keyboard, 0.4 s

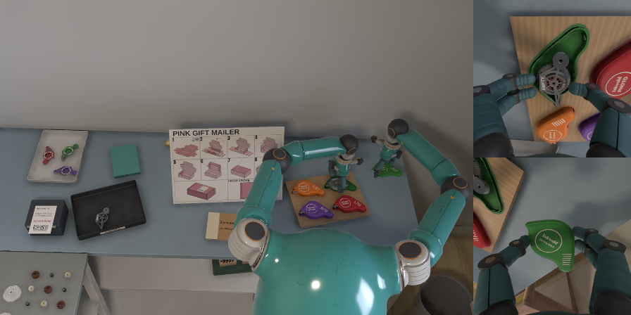R 620 1570 1189, 2 100 1, 65 -2 76, 66, tips 0 -43 146, 12 39 147, -12 43 147. L 445 1626 1157, 0 100 0, 17 0 -99, 46, tips 0 32 130, 12 -31 130, -12 -31 130. Base. Camera 1652, 2 79 62, 100 -3 0

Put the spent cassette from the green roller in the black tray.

R> x15 L> f4 x6 thumb 0 -3 0 index 0 4 0 middle 0 4 0
